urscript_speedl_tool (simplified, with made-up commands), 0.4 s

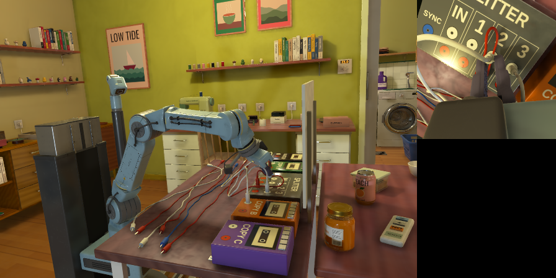R 163 289 930, 54 82 19, 33 1 -95, 11. Base. Camera 392, -1 19 98, 100 7 0

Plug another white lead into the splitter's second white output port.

speedl(in_tool([-0.009, 0.000, 0.015, 0.00, 0.00, 0.00]), a=5)
rq_move(254)
set_base([0.000, 0.000, 0.000])
